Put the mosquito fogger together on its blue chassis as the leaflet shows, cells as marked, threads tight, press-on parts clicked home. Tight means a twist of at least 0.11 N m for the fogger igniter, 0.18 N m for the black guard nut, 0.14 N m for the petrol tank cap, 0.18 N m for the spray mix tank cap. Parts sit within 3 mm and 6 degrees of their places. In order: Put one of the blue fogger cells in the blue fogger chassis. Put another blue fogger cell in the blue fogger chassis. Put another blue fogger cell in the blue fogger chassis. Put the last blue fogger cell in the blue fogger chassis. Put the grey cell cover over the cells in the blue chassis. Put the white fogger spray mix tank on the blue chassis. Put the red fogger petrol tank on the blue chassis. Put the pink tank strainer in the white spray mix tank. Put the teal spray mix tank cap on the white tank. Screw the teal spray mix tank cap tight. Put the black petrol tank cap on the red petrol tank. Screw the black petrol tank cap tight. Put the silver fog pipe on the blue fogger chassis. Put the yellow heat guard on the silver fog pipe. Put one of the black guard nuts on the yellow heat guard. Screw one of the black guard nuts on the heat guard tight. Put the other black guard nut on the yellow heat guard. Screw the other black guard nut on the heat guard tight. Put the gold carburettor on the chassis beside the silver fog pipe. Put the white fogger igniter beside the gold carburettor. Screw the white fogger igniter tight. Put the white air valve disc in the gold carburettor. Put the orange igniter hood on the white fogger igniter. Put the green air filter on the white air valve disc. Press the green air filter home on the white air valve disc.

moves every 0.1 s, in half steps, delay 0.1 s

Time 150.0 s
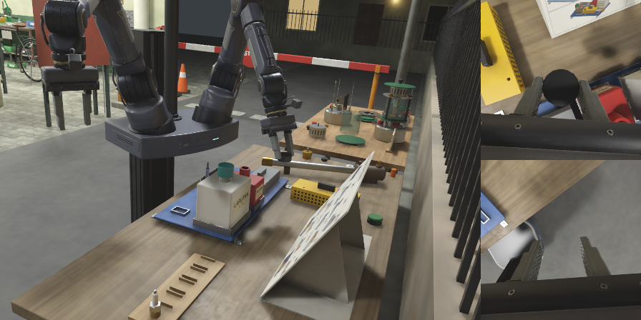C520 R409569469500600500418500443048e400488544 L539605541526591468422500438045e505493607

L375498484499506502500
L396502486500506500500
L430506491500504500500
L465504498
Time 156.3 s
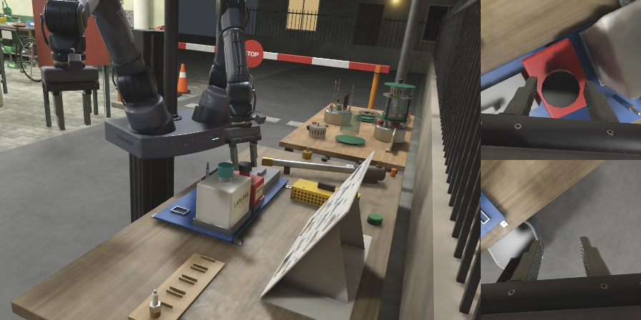C520 R409569470500600500418500443048e400488544 L512615537515597479419500441060e492498598

L498498504525456525500
L498498504508416511500
L498498504502396501500
L498498504500392500500
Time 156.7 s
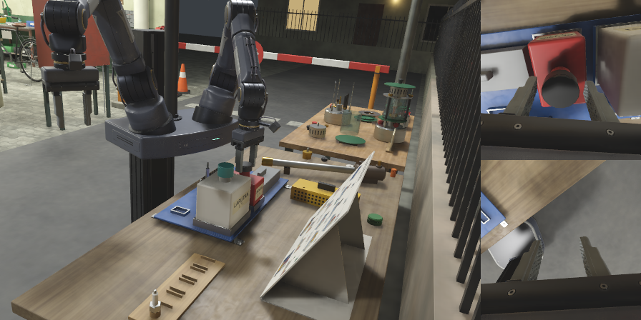C520 R409569469500600500418500443048e400488544 L512615537500600500450500413060e500503593

L501500503500392500500
L503500504500390500500
L501498503500394500500
L499498502498392499500
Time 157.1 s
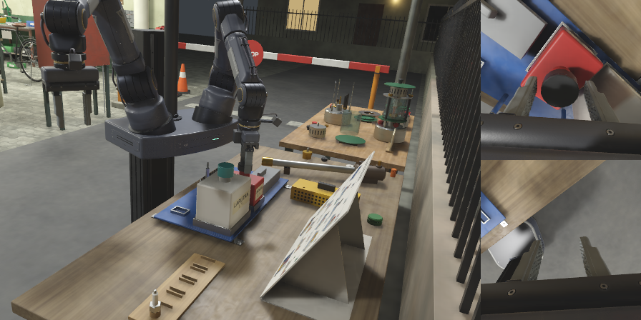C520 R409569469500600500418500443048e400488545 L512615538499600500518500402060e490504591

L501498503501392498500
L500500504500392500500
L501500503500392500500
L501498503500392500500
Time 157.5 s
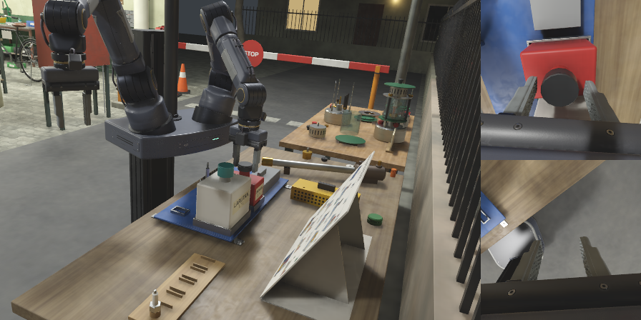C520 R409569469500600500418500443048e400488544 L512615537500600500583500444060e481506589

L499498502500392500500
L498498504500396500500
L501500503499412497500
L501500503501430498500
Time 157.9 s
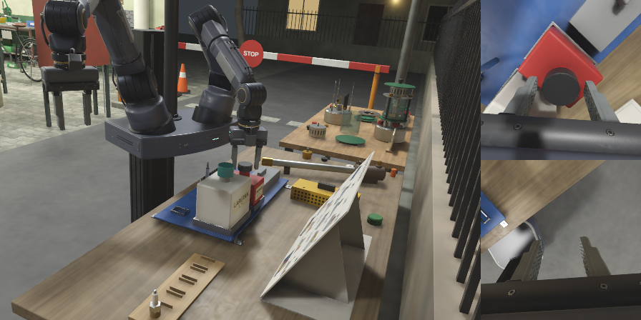C520 R409569469500600500418500443048e400488544 L512615538499600500596501528060e473511587

L500500504500434500500e455536488
L500498504500450500491e440552485
L499498502500478500500
hold
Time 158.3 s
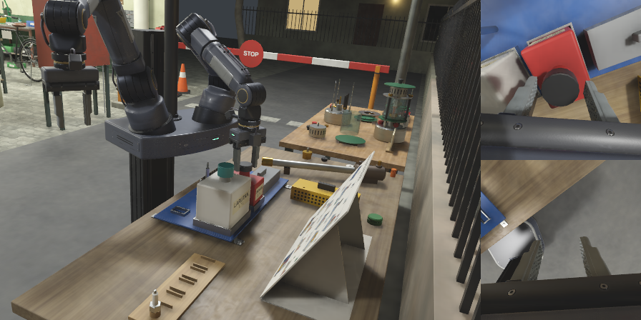C520 R409569469500600500418500443048e400488545 L512615538500600500577500564060e463518585

hold
hold
L501498503498500499491
hold
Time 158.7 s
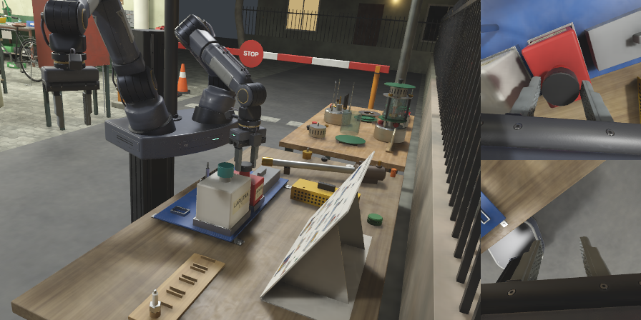C520 R410569469500600500418500443048e400488545 L512615537500600500577500564046e462519585

L501498503500500500491
hold
hold
L498500504500524500500
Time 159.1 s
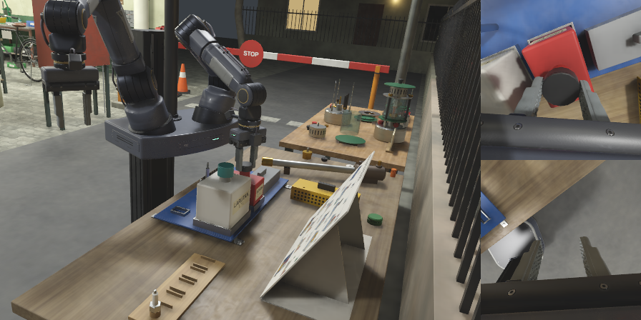C520 R409569469500600500418500443048e400488545 L512615537500600500577500564045e463519585

L498502504500570500500e512488502
L498502504500602500500
L501502503500612500500
L501502503500616500500
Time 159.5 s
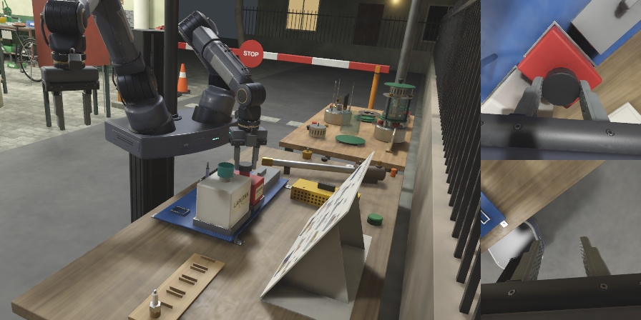C520 R409569469500600500418500443048e400488544 L512615537500600500599500516045e465516585

L501502503500614500500
L501502503500614500500e537480506
L501502503500612500500
L503502504500616500500
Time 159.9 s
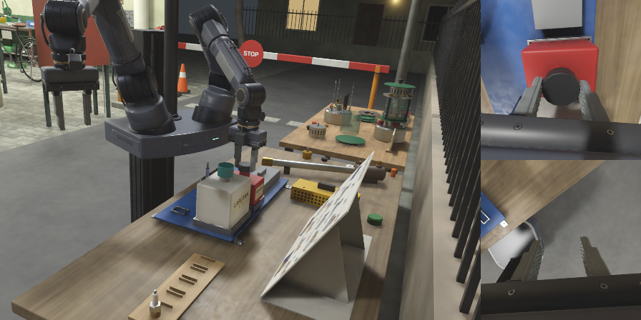C520 R409569470500600500418500443048e400488544 L512615538500600500578500437045e473510587

L504502502500616500500
L504504502500616500500
L503504504500614500500
L503504504500614500500
